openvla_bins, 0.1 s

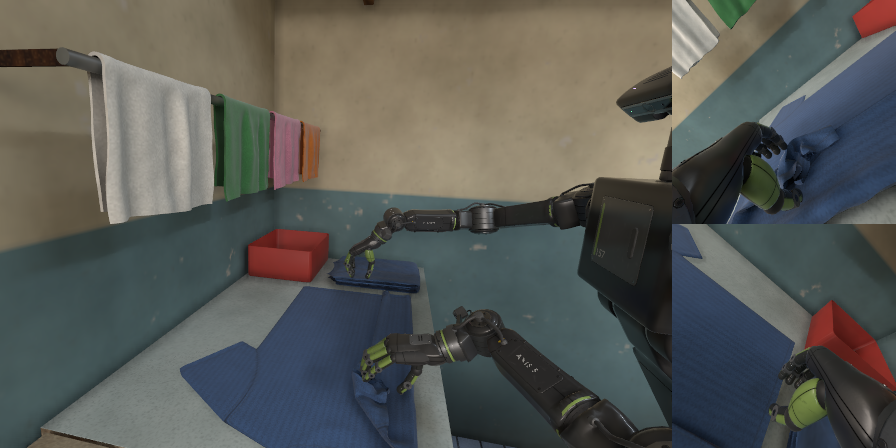R 81 171 1138, -3 98 21, -98 -7 19, 36, tips 15 21 125, 21 73 126, 4 72 125, -13 73 122, -27 75 109. L 99 313 676, -43 86 27, 88 46 -8, 60, tips 15 -9 124, 21 -84 125, 4 -84 125, -13 -85 121, -27 -87 109. Base. Camera 487, 4 -98 -21

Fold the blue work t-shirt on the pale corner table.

128 128 128 128 128 128 96 128 128 128 128 128 128 128 128 128 128 128 128 128 128 128 129 131 128 128 128 128 160 128 128 128 128 128 128 128 128 128 128 128 128 128 128 128 128 128 128
